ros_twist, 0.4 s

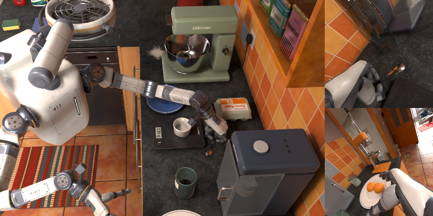R 564 -111 152, 57 74 -37, 79 -61 -1, 96, tips 15 -12 123, 21 106 124, 4 106 125, -13 107 122, -28 104 102. L 565 396 -5, 0 0 -100, -97 -23 0, 5, tips 17 -31 106, 18 -58 107, 6 -44 75, -10 -40 66, -21 -39 59. Camera 921 -368 1112, -44 50 -75, 75 66 1

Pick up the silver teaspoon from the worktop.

right_twist: {linear: {x: 0.000, y: 0.000, z: 0.000}, angular: {x: 0.00, y: 0.00, z: 0.00}}
right_gripper: {position: 0.096}
right_thumb: {thumb_x: 0.000, thumb_y: 0.000, thumb_z: 0.000}
right_index: {index_x: 0.000, index_y: 0.000, index_z: 0.000}
right_middle: {middle_x: 0.000, middle_y: 0.000, middle_z: 0.000}
right_ring: {ring_x: 0.000, ring_y: 0.000, ring_z: 0.000}
right_little: {little_x: 0.000, little_y: 0.000, little_z: 0.000}
left_twist: {linear: {x: -0.002, y: 0.001, z: 0.001}, angular: {x: 0.00, y: 0.00, z: 0.00}}
left_gripper: {position: 0.004}
left_thumb: {thumb_x: 0.000, thumb_y: 0.000, thumb_z: 0.000}
left_index: {index_x: 0.004, index_y: 0.013, index_z: -0.001}
left_middle: {middle_x: 0.000, middle_y: 0.000, middle_z: 0.000}
left_ring: {ring_x: 0.000, ring_y: 0.000, ring_z: 0.000}
left_little: {little_x: 0.000, little_y: 0.000, little_z: 0.000}
